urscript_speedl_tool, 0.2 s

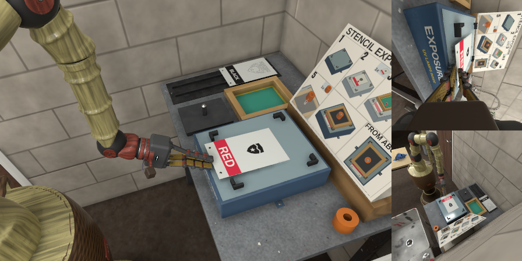R -29 690 517, 92 40 2, 39 -91 10, 7. Base. Camera 800, -6 73 68, 100 9 0

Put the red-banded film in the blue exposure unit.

speedl(in_tool([-0.004, -0.007, -0.012, 0.00, 0.00, 0.00]), a=5)
rq_move(238)
set_base([0.000, 0.000, 0.00])
